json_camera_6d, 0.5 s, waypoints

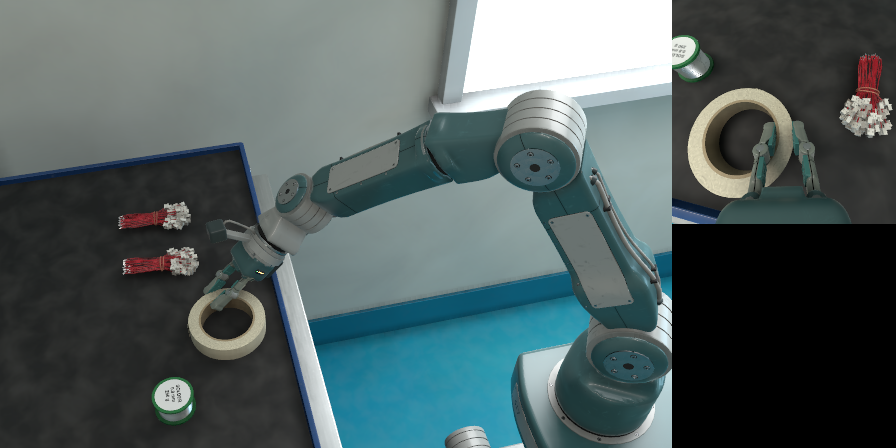R -180 108 1240, -68 69 25, -45 -66 60, 16. Camera 1014, 2 -68 -74
{"arm": {"position": [-0.180, 0.108, 1.240], "rotation": [-0.575, -0.298, -0.762, -0.450, -0.662, 0.599], "gripper": 0.016}}

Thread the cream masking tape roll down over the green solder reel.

{"arm": {"position": [-0.183, 0.100, 1.222], "rotation": [-0.575, -0.299, -0.762, -0.450, -0.662, 0.599], "gripper": 0.001}}
